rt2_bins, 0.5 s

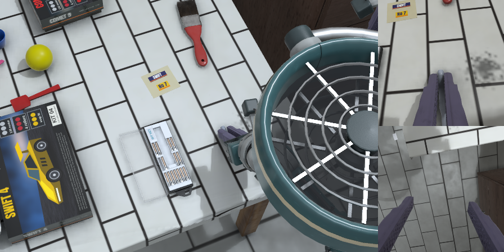R 348 0 225, 1 2 -100, 96 -26 0, 80. L 399 240 18, 67 0 -74, 0 -100 0, 9. Camera -54 560 1058, 42 -22 -88, -39 -92 4

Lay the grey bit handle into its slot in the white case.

0 128 128 128 128 128 128 0 149 152 153 133 127 126 237
